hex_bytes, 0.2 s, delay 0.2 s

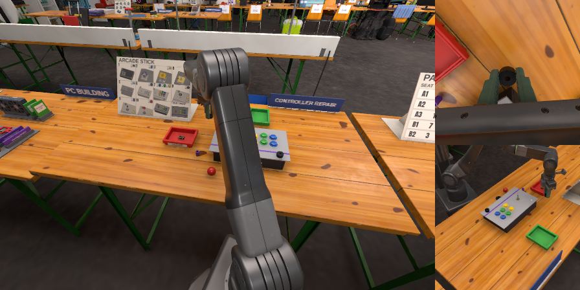R -35 485 758, 0 100 0, 66 0 75, 23. Base. Camera 569, 0 67 74, 100 0 0

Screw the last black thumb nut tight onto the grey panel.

74C7BD783802804393DCB800800800
